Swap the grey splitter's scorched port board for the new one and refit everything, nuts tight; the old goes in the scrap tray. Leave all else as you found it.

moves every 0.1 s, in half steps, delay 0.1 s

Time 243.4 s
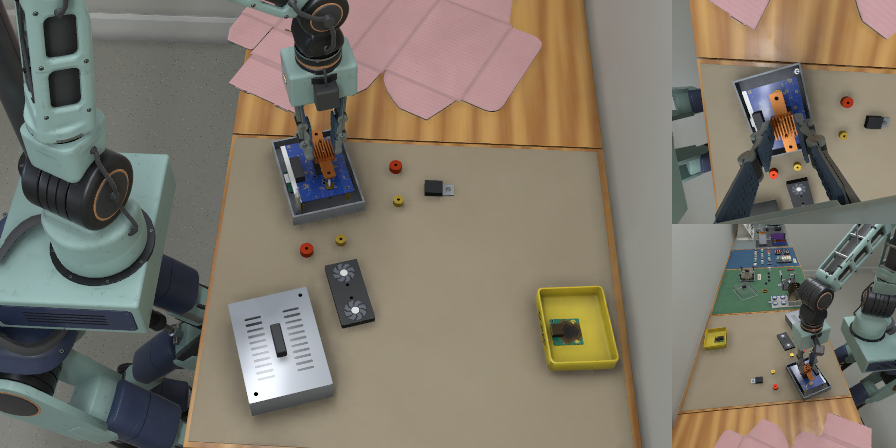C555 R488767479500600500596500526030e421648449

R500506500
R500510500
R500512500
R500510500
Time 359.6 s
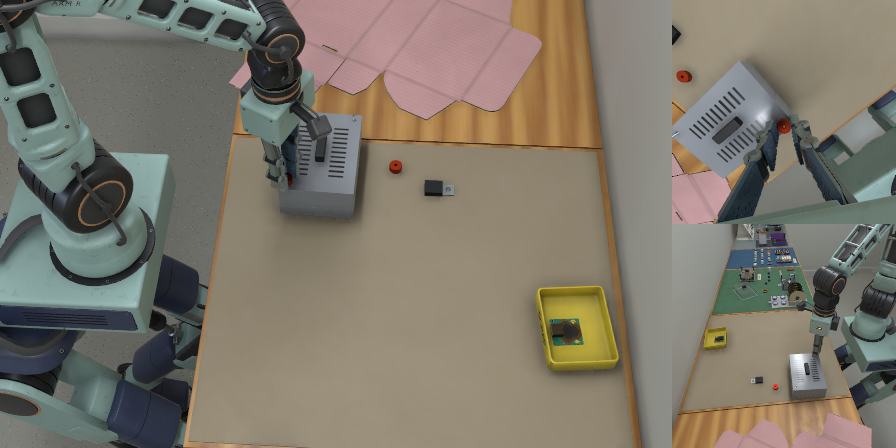C555 R474766465500600500427500432019e409646433

R500500500502604499500
R500500500502600499500
R500500500500570500500
R500500500500530500510
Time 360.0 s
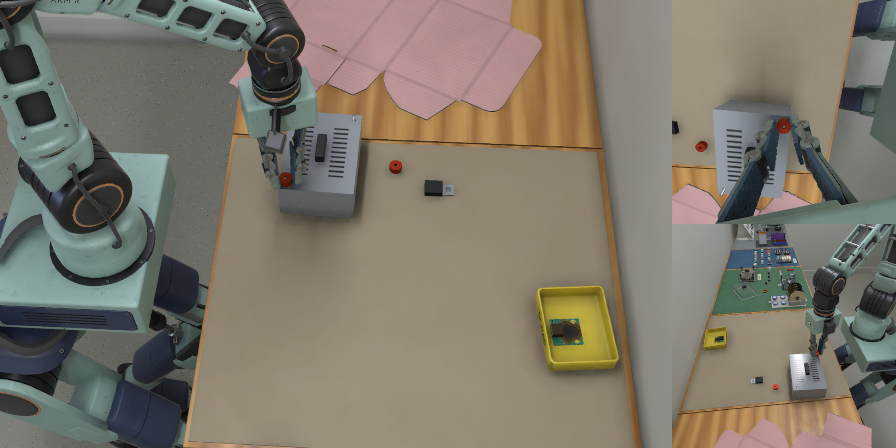C555 R474766465500600500401500483019e409646434

R500500500500470500509
R500500500500420500500
R502500499500398500500
R500500500500394500500
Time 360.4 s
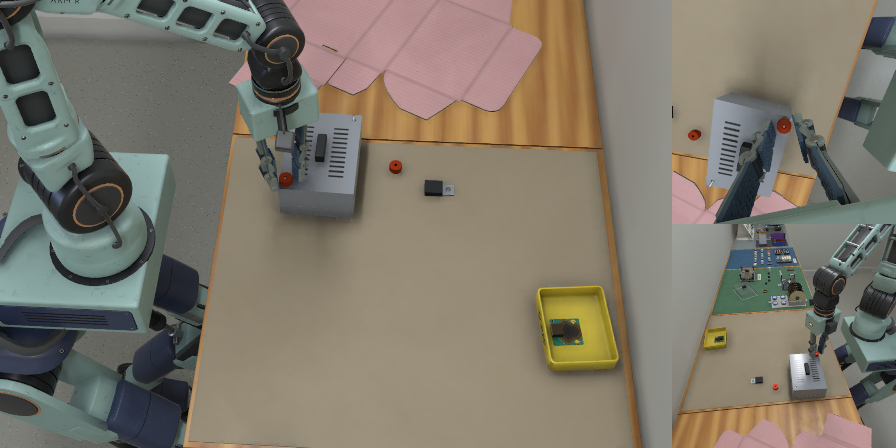C555 R474766465500600500426500433029e409646434

R500500500500396500500
R500500500500396500500e505502489
R500500500500394500500
R500500500500394500500
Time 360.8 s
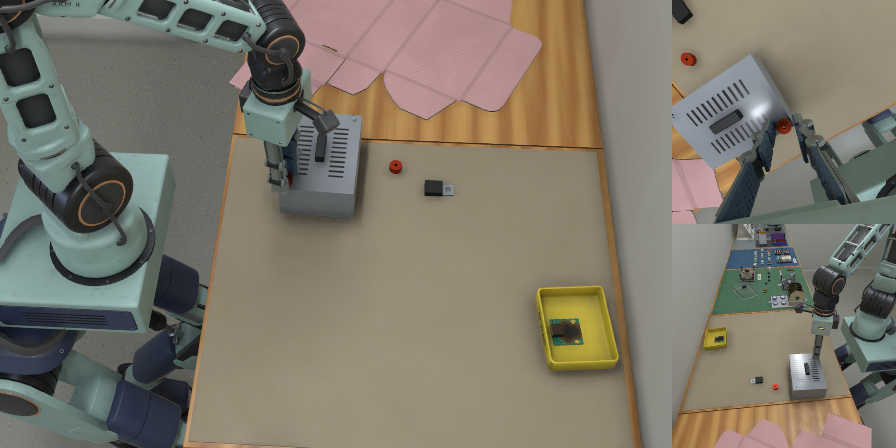C555 R474766465500600501495501400029e409647432

R500500500498396501500
R500500500498394501500
R500500500500394500500
R500500500500396500500
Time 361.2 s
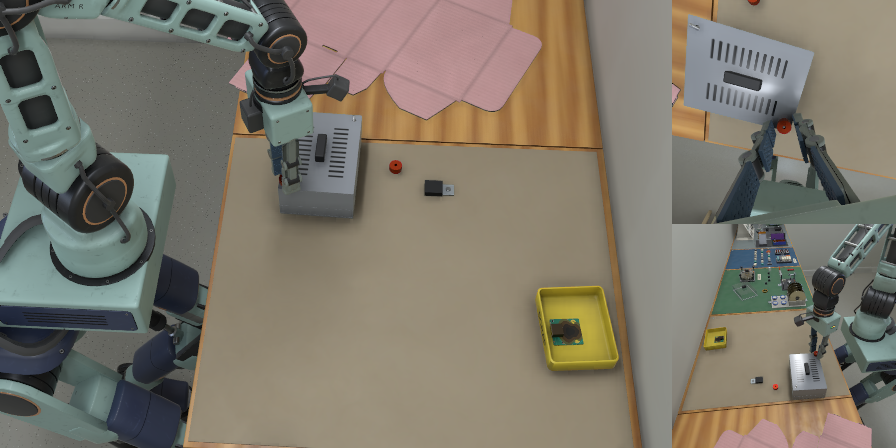C555 R474766465500600500559500420029e410647432

R500500500499394498500
R500500500500394500500
R499500498500394500500
R500500500500396500500
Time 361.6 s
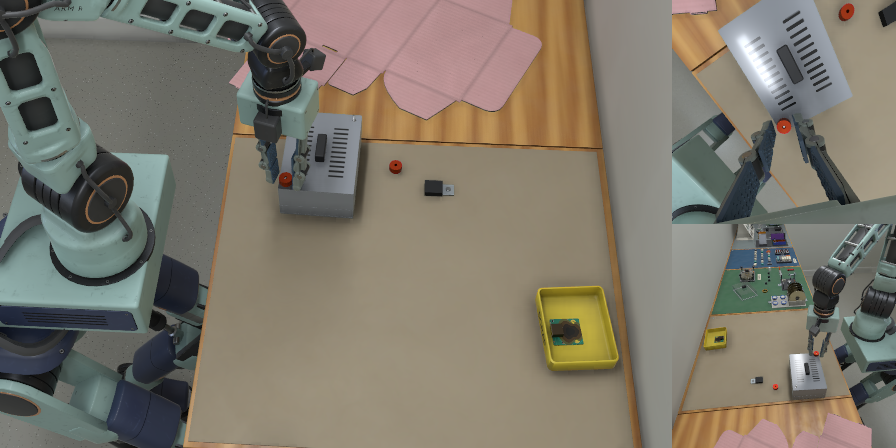C555 R474766465500600500599500486029e410647431

R500500500500396500500e506502488
R500500500500400500471
R500500500500430500500
hold
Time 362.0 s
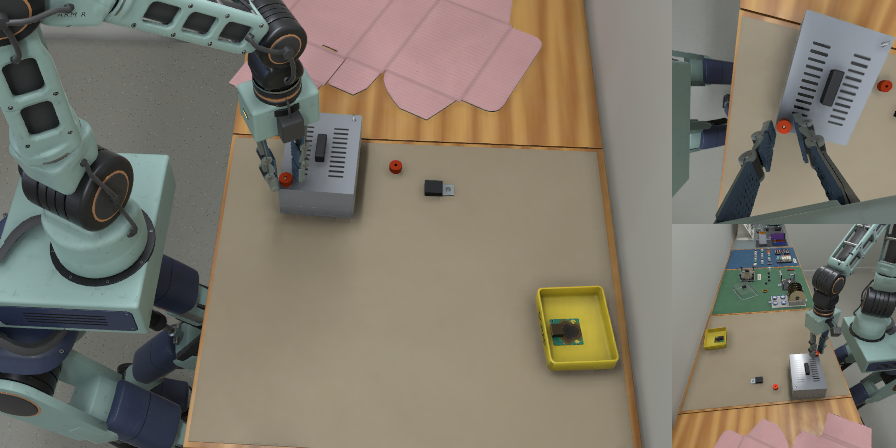C555 R474766465500600500586500552021e411647429

R501500502500530500500
R500500500500580500500
R500500500500602500500
R500500500500604500500
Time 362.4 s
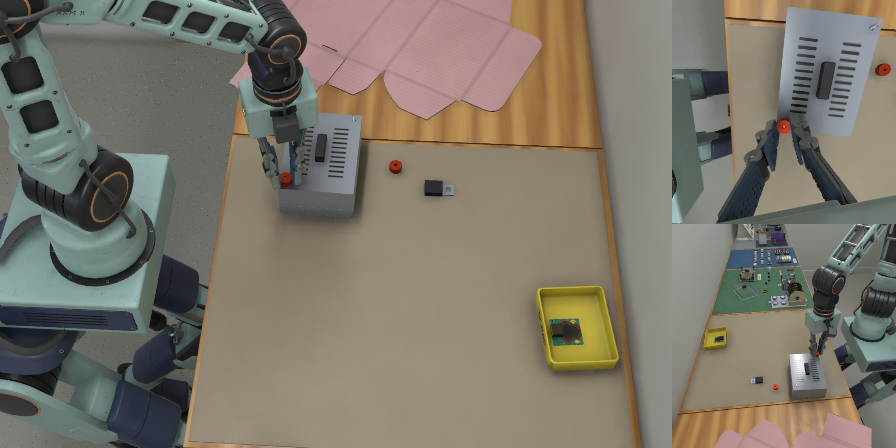C555 R474766465500600500600500509018e410647430

R500500500500606500500
R500500500500608500500
R500500500500606500500
R500500500500606500500
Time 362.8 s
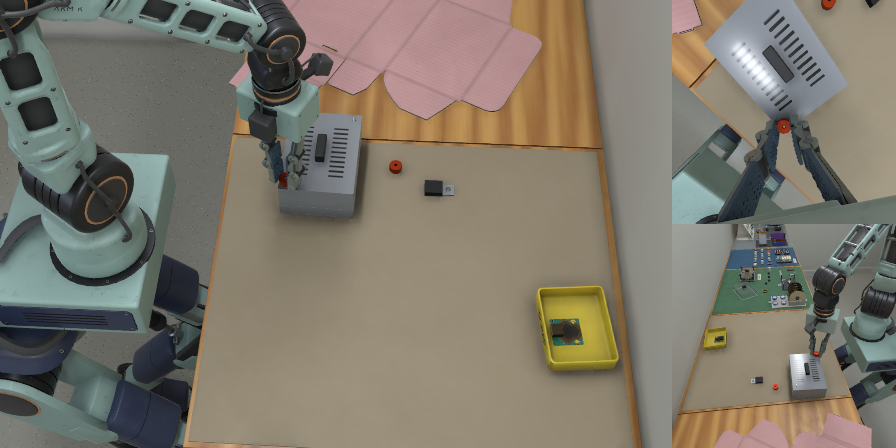C555 R474766465500600500576500435018e410647432

R500500500500606500500
R500500500500606500500
R500500500500606500500
R500500500500604500500
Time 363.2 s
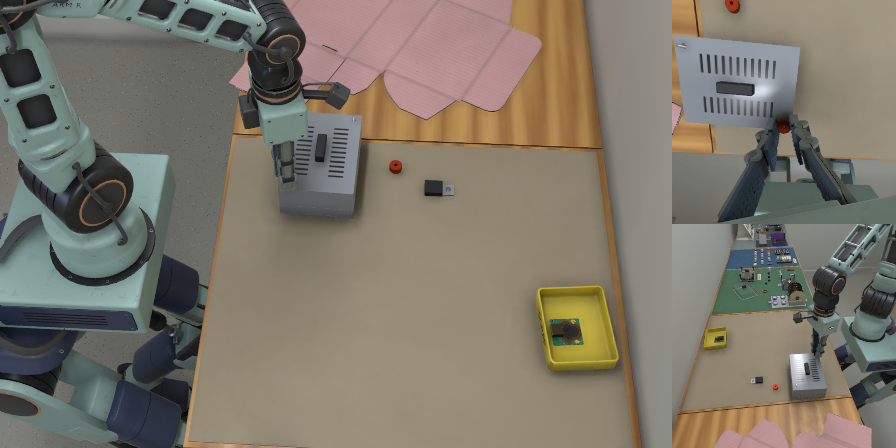C555 R474766465500600500497500400018e409647433

R500500500500604500500
R502500499500604500500e500500497
R502500499500606500500
R500500500502606499500
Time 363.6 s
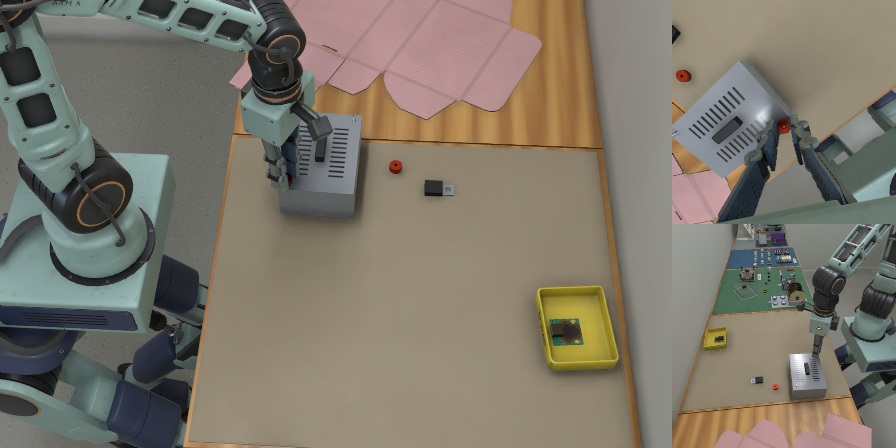C555 R474766465500600500434500425018e409647433

R500500500502606499500
R500500500500600500500
R500500500500568500500
R500500500500536500500
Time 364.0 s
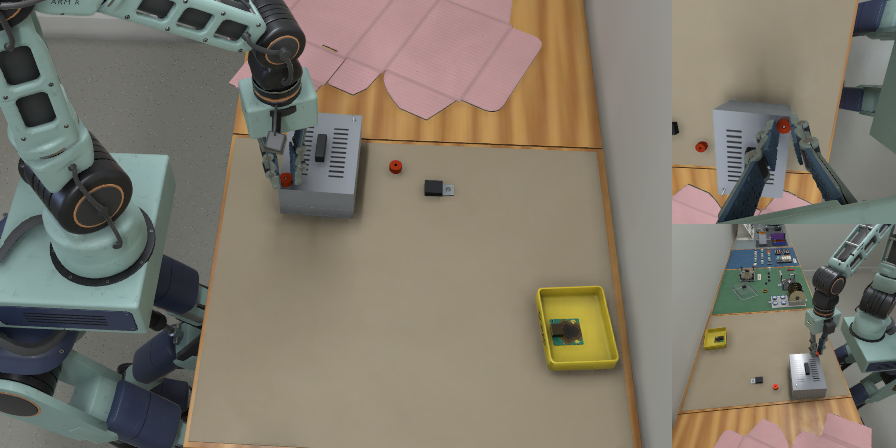C555 R474766465500600500401500483018e408647434

R500500500500514500500
hold
hold
R500500500500456500510
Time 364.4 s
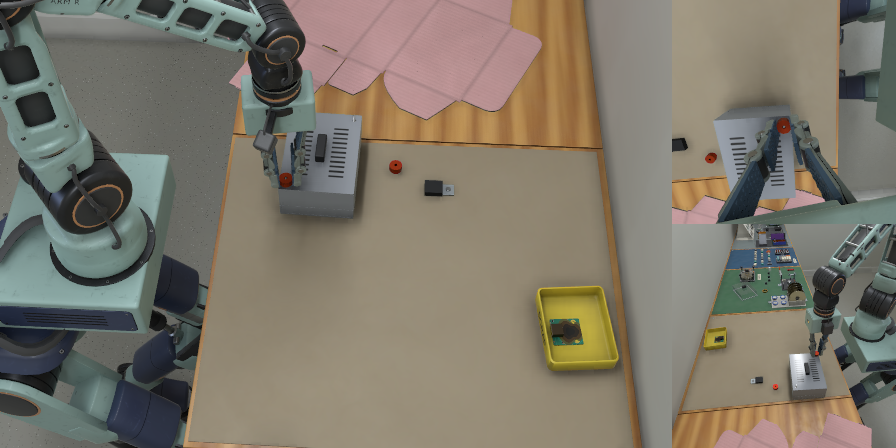C555 R474766465500600500401500489018e408647434

R500500500500412500500
R500500500500394500500
R500500500500394500500
R500500500500396500500
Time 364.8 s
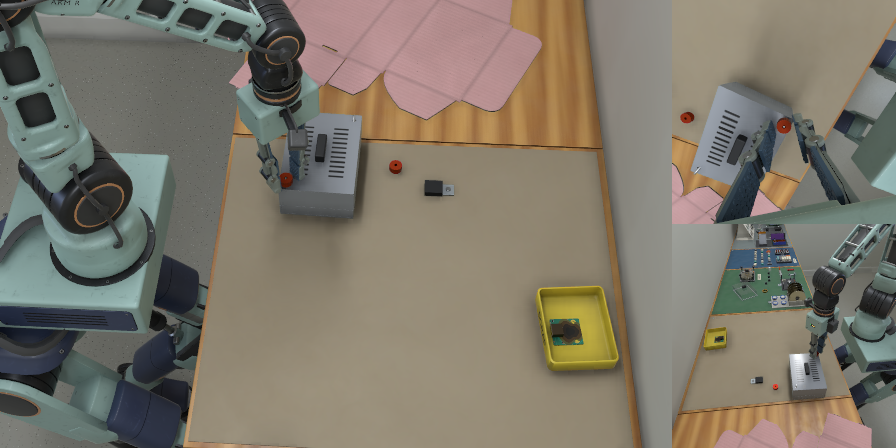C555 R474766465500600500432500426028e409647434

R500500500500396500500
R500500500499394498500
R500500500499394498500e506500491
R500500500500394500500
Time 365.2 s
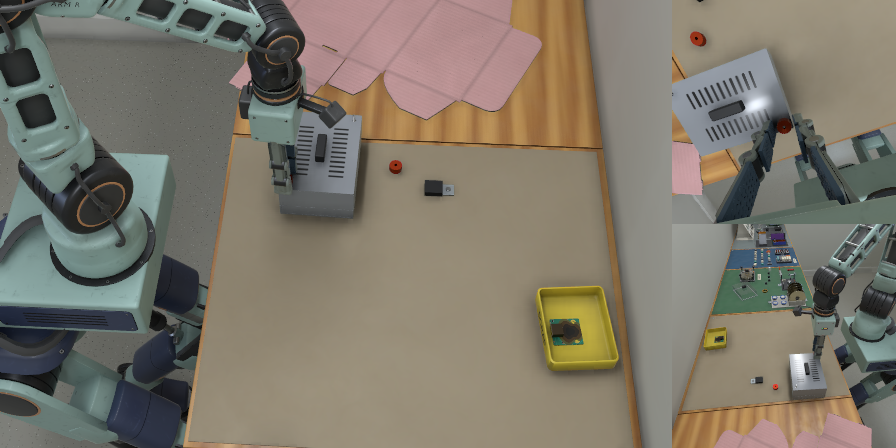C555 R474766465500600500505500400028e409647432

R500500500498394501500
R500500500498396501500
R500500500500396500500
R500500500500394500500
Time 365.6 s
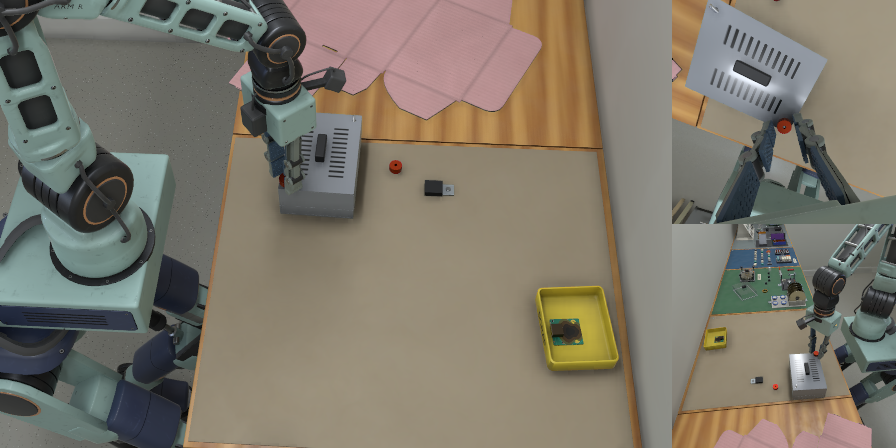C555 R474766465500600500574500433028e410647432

R500500500500394500500
R500500500500394500500
R500500500500396500500
R500500500500396500500e506502488
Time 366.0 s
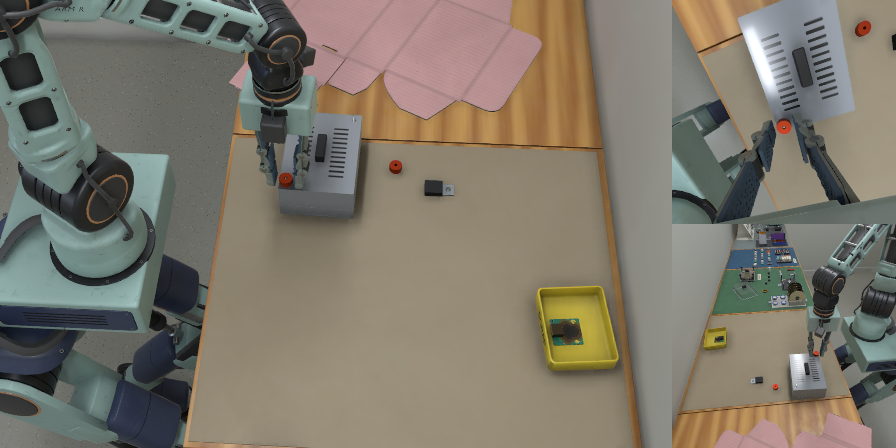C555 R474766465500600500600500506028e410647431

R500500500500400500490
R500500500499430498500
R500500500499472498500
R500500500500530500500
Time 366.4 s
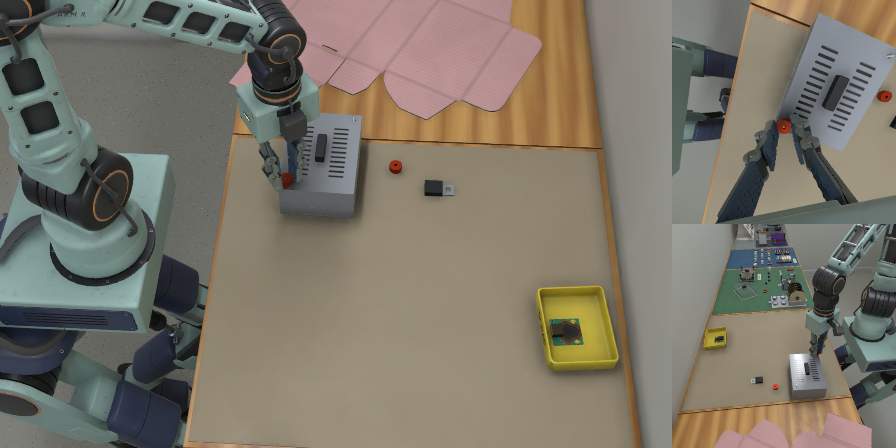C555 R474766465500600500584500554020e411647429

R500500500500580500500
R500500500500602500500
R500500500500606500500
R500500500500606500500
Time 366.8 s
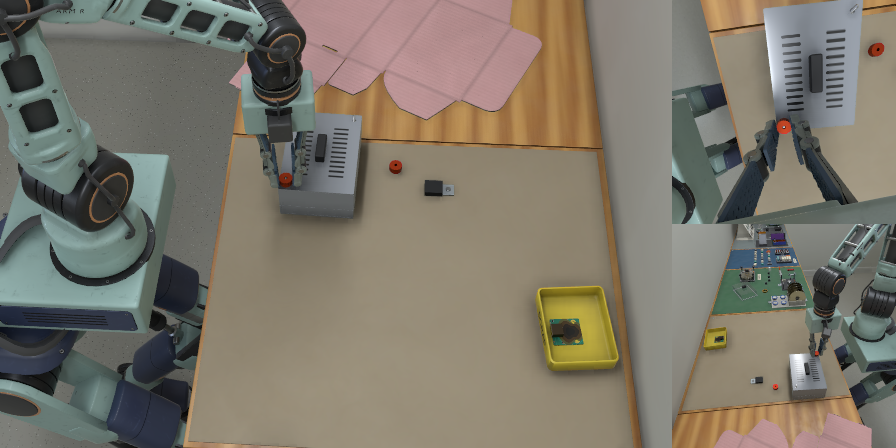C555 R474766465500600500599500489019e410647431

R500500500502606499500
R500500500502606499500
R500500500500578500500
R500500500501534502500
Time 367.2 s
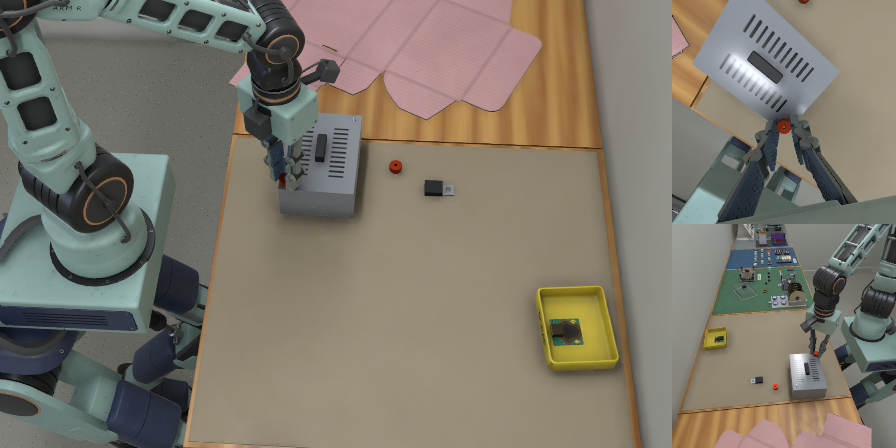C555 R474766465500600500566500425019e409647432

hold
R500500500500500500500
hold
hold
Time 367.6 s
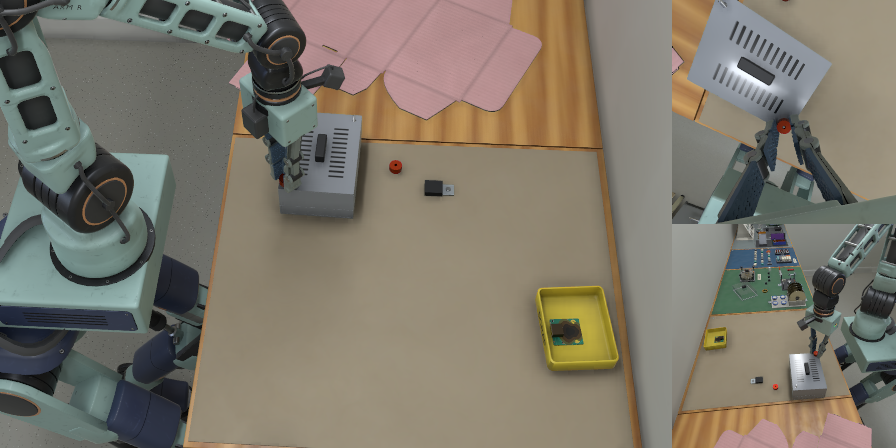C555 R474766465500600500565500424019e409647432

R500500500500462500509
R498500501500424500500
R498500501500408500500
R500500500500408500500
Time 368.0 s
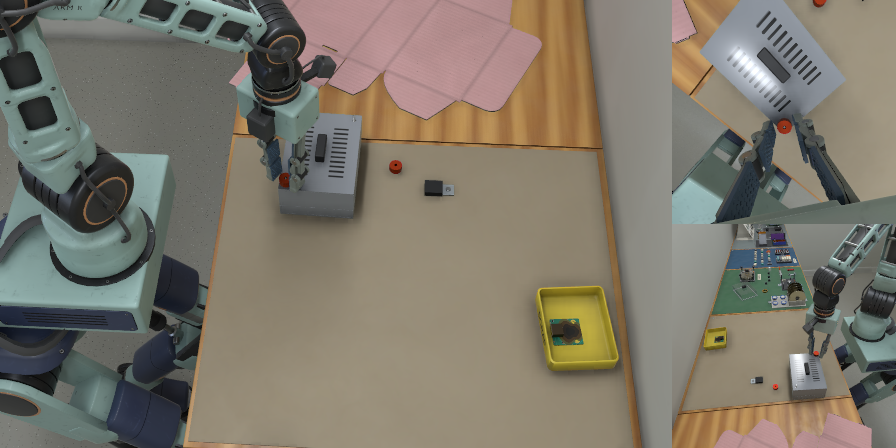C555 R474766465500600500592500460028e410647431

R500500500500408500500
R500500500500406500500
R500500500499406498500
R500500500499412498491
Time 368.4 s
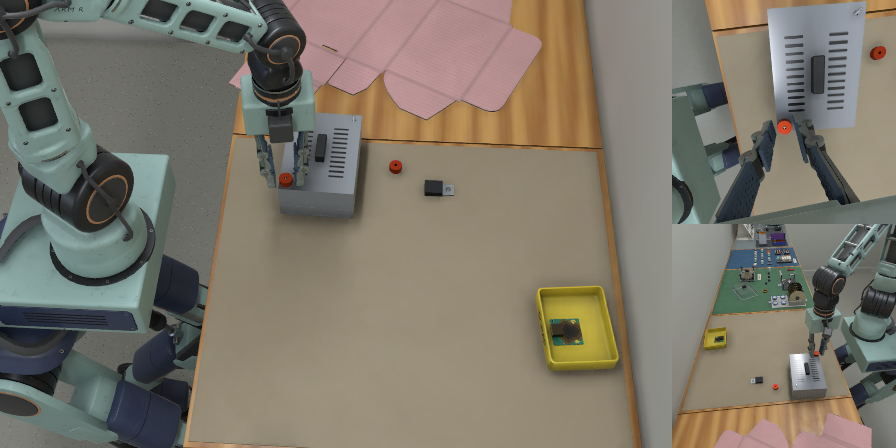C555 R474766465500600500596500529028e410647431

R500500500500440500500
R502500499500476500500
R500500500500530500500
R500500500500580500497
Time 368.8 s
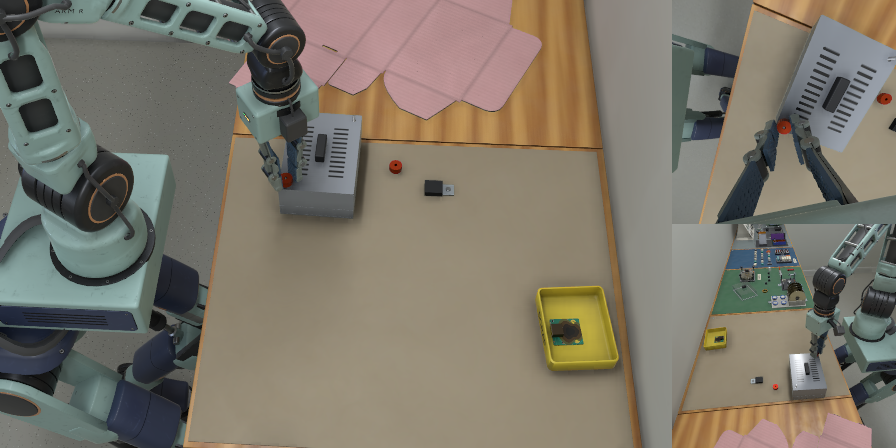C555 R474766465500600500589500545020e410647431

R500500500500604500500
R500500500500606500496
R500500500500606500508
R499500498500604500500
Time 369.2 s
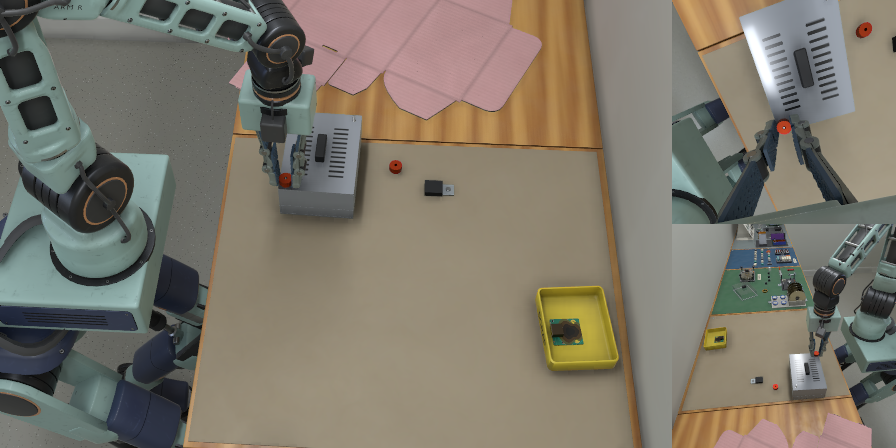C555 R474766465500600500595500469020e409647432

R499500498500606500500e500500497
R499500498501604502500
R497500500501604502500
R498500501500606500500
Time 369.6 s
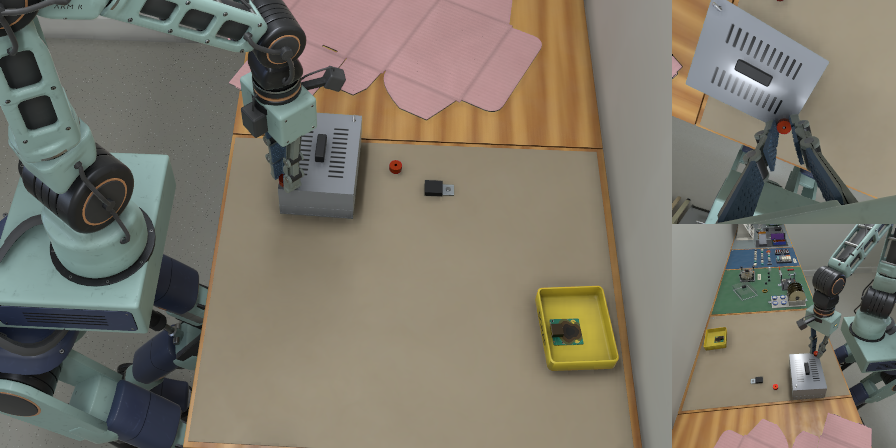C555 R474766465500600500545500411020e409647432

R498500501500606500500
R500500500500606500500
R500500500500606500500
R500500500502606499500
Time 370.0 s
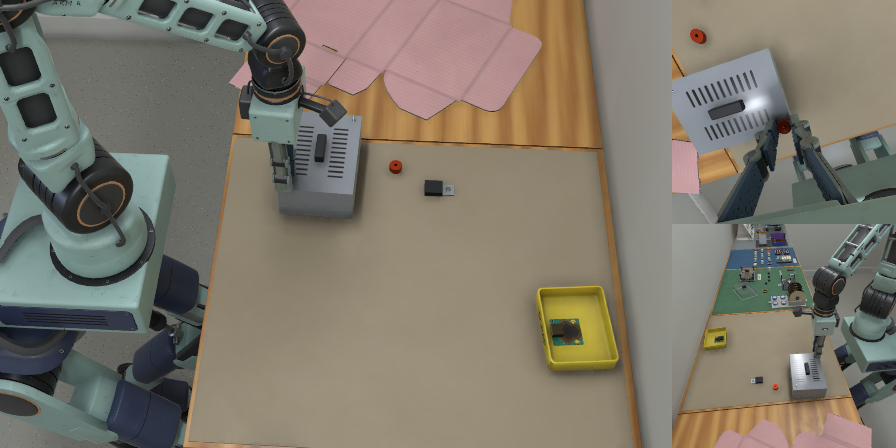C555 R474766465500600500467500405020e409647434

R500500500502604499500
R500500500500604500500
R501500502500606500500
R501500502500600500500
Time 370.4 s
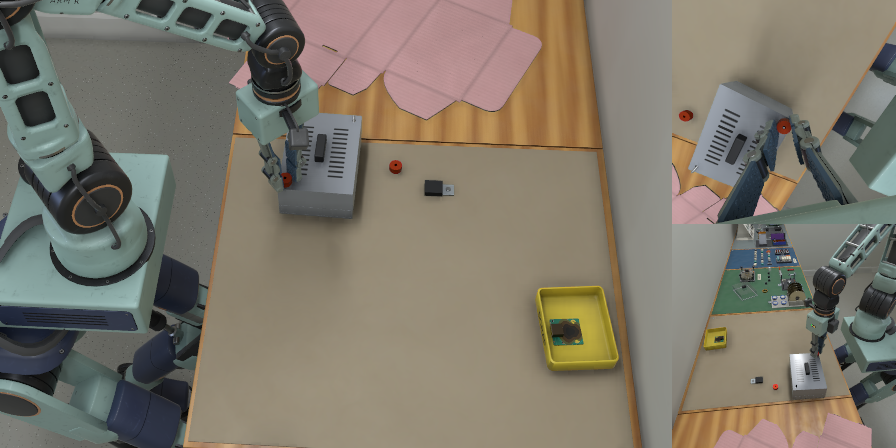C555 R474767465500600500410500456020e408647435

R501500502502570499500
R501500502502530499510
R501500502500470500509
R500500500500420500500
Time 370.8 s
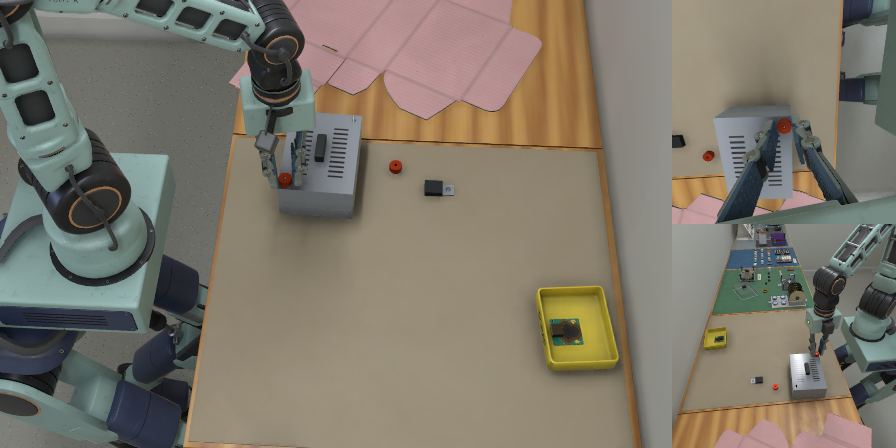C555 R474767465500600500403500476029e408647435

R499500498500398500500
R500500500500394500500
R500500500500392500500e505500489
R500500500500394500500
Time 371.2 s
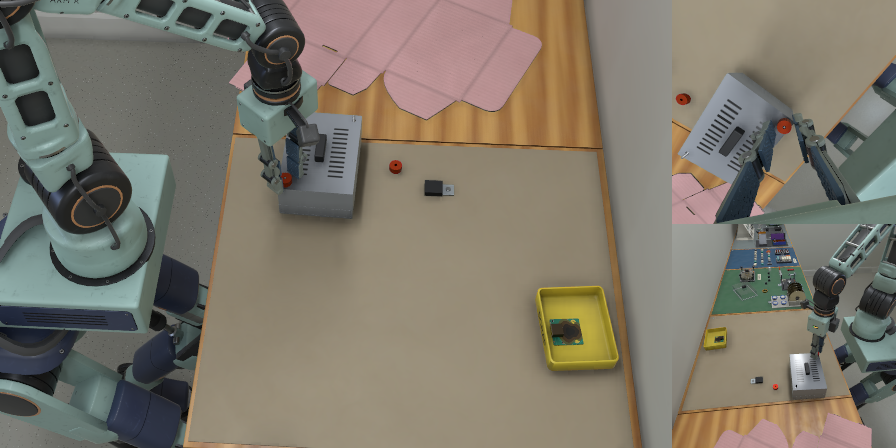C555 R474767465500600500448500415029e409647434

R500500500500394500500
R500500500500396500500
R500500500500396500500
R500500500499394498500
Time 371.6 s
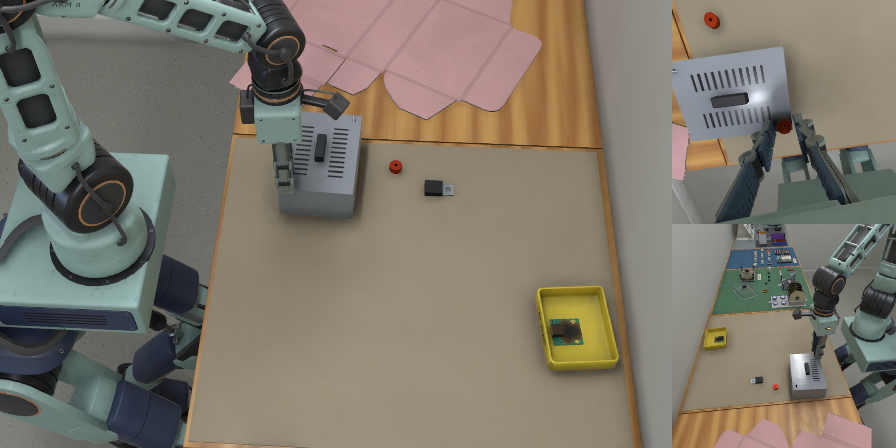C555 R474766465500600500523500403029e409647433

R500500500499394498500
R500500500498394501500
R500500500498396501500
R500500500500394500500
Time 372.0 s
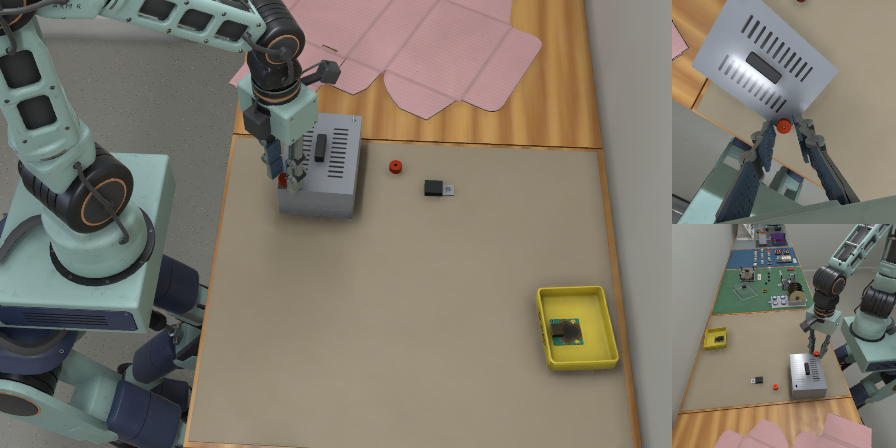C555 R474766465500600500586500449029e410647432

R499500498500394500500
R500502500500394500500
R501502502500394500500e506502491
R500500500500402500490
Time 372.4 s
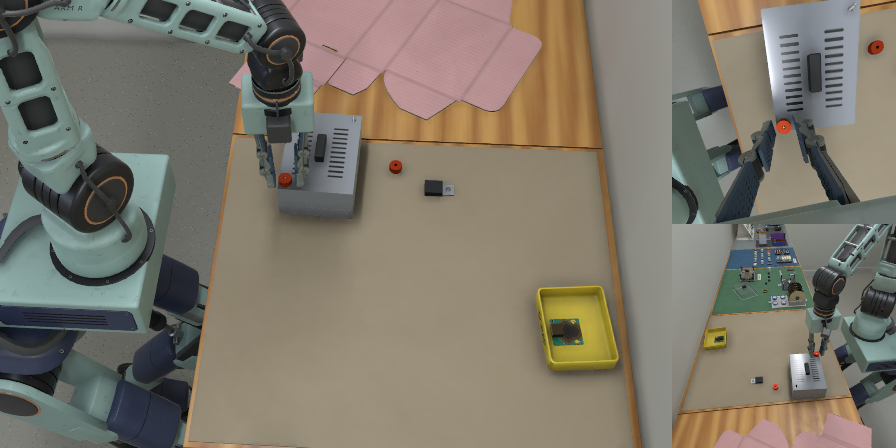C555 R474767465500600500597500526029e410647431

R500498500500432500500
hold
R500500500500530500500
R500500500500580500500
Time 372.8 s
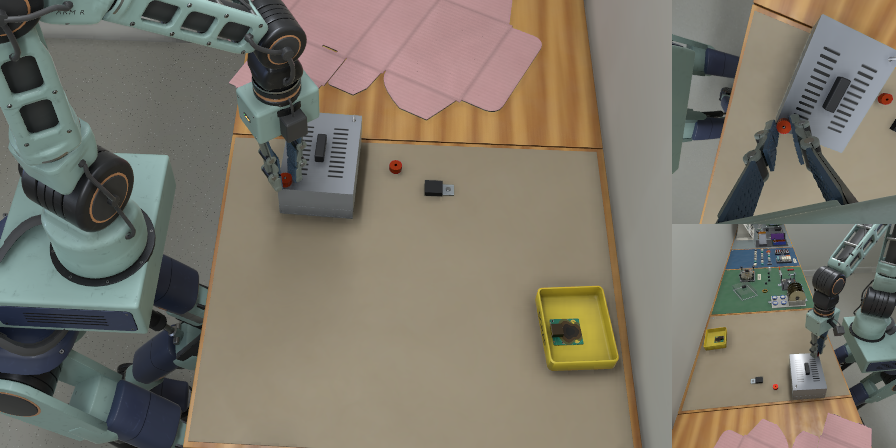C555 R474767465500600500589500545020e410647430

R500500500500602500500
R500500500500604500497
R500500500500606500509
R500500500500606500500
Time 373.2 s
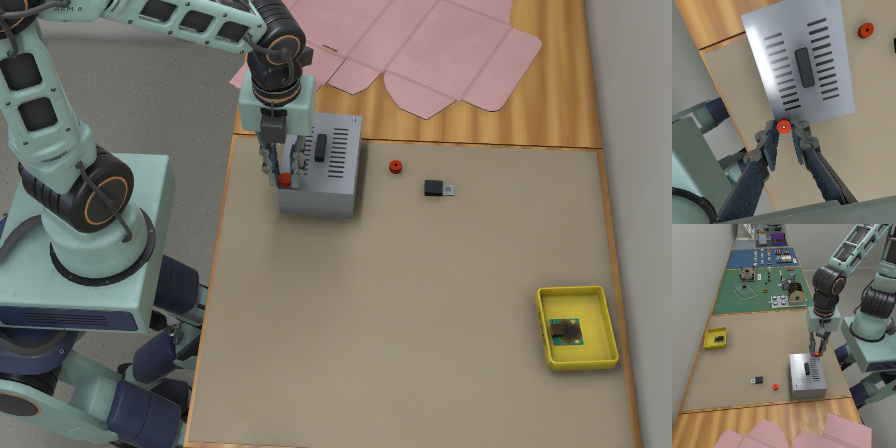C555 R474767465500600500595500469019e409647432

R500500500500604500490
R500500500500606500509
R500500500500606500490
R500500500500606500491
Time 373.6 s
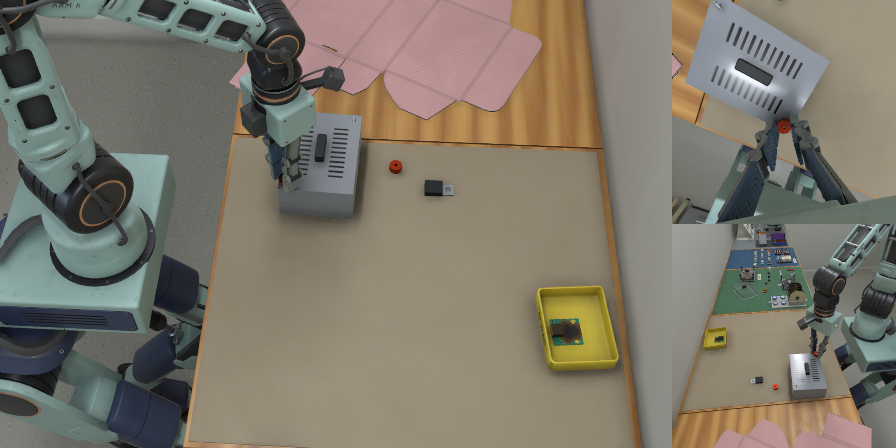C555 R474767465500600500545500411019e409647433

R500500500500606500500
R500500500500606500500
R500500500502606499510
R500500500502606499500e500498497
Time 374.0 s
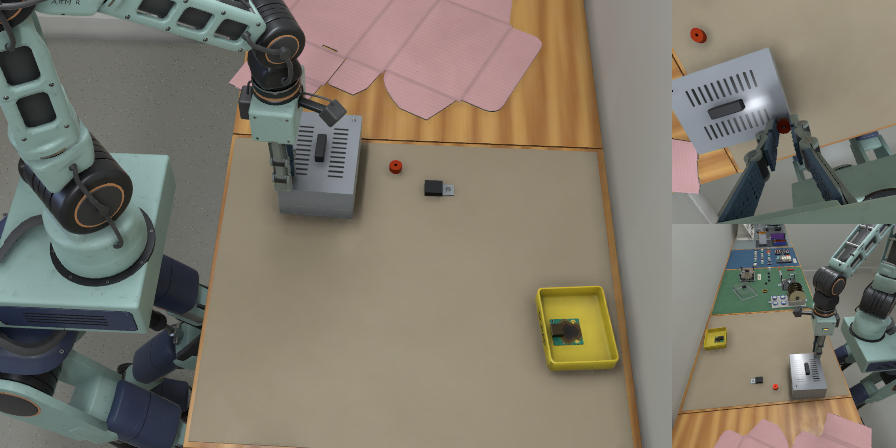C555 R474767465500600500468500405024e408647434

R500500500500604500494
R502500499500606500500
R502500499500606500500
R500500500500598500500
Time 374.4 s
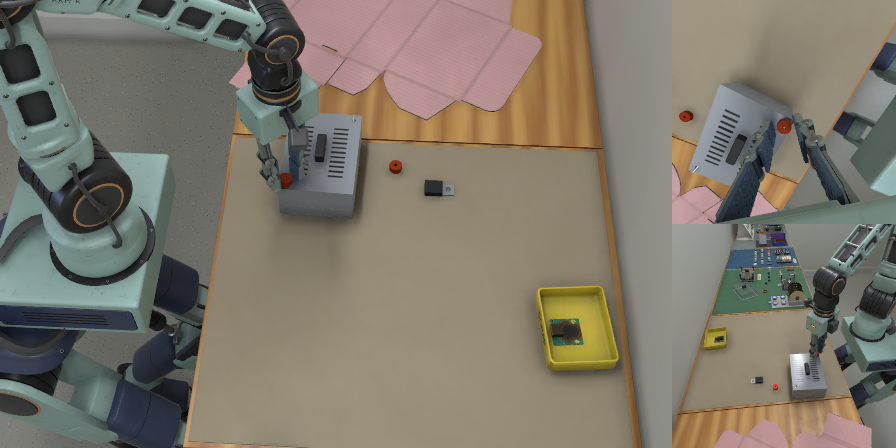C555 R474767465500600500410500456029e409646434

R500500500500570500500
R500500500502536499500
R500500500502514499500
R501500502500504500500
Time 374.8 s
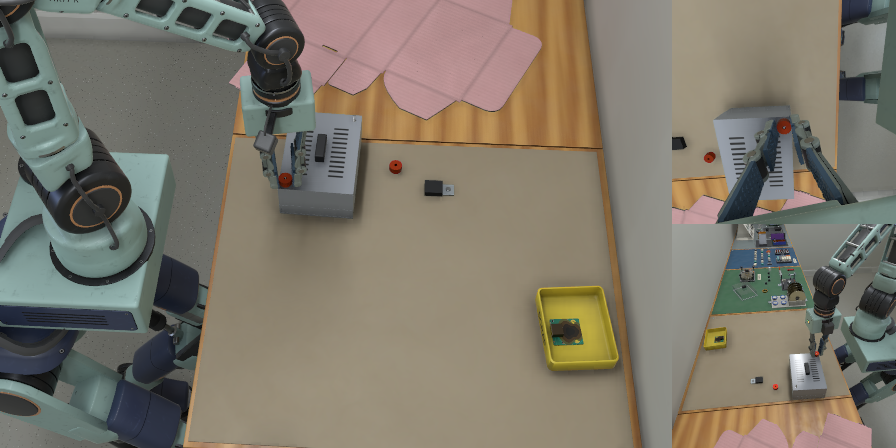C555 R474767465500600500401500490020e408646435

hold
hold
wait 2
R500500500500456500508
R500500500500412500500
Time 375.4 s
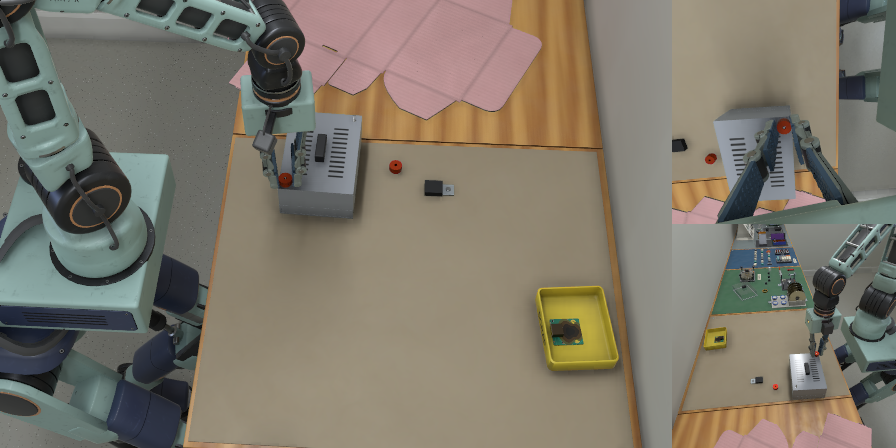C555 R474767465500600500401500486020e408646435

R500500500500396500500
R500500500500394500500
R500500500500392500500
R500500500500394500500
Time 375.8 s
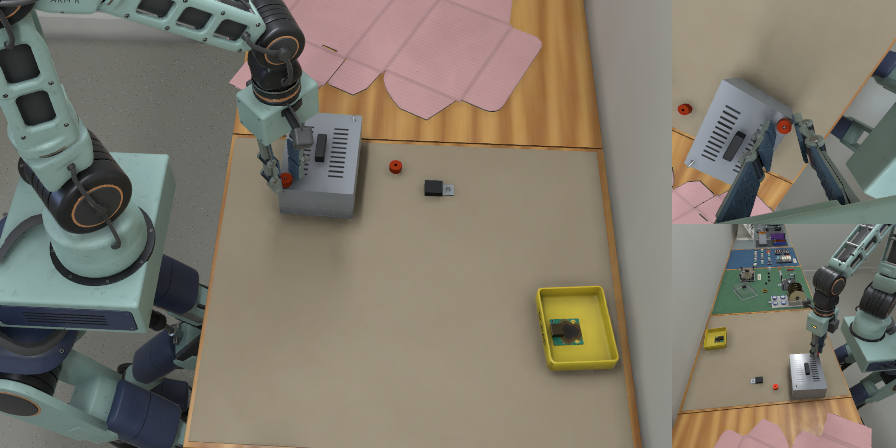C555 R474767465500600500448500415028e409646434

R500500500500396500500e503502490
R500500500500396500500
R500500500500394500500
R500500500499394498500
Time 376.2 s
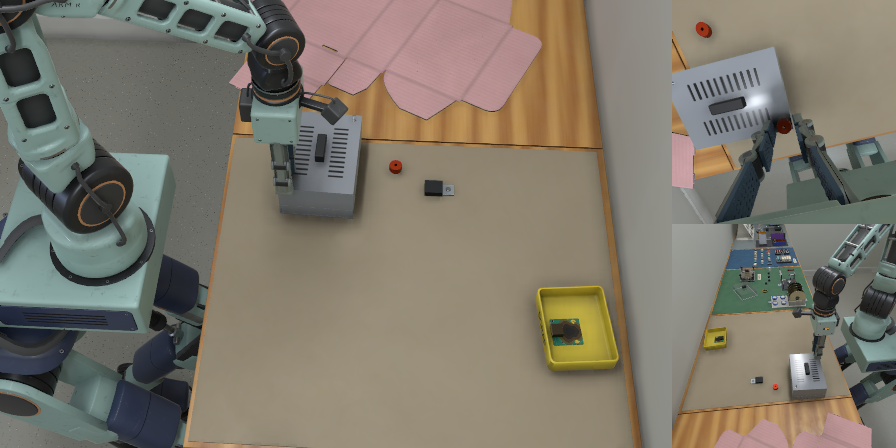C555 R474767465500600501514501401028e409647433

R500500500499394498500
R500500500498396501500
R500500500498394501500
R500500500500394500500
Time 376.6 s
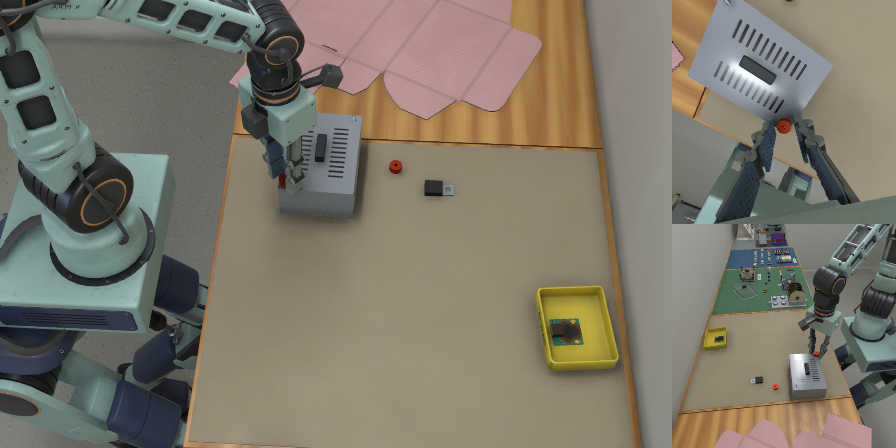C555 R474767465500600500580500440028e410647432

R499500498500394500500
R500502500500396500500
R500502500500394500500
R500500500499400498490e505500489
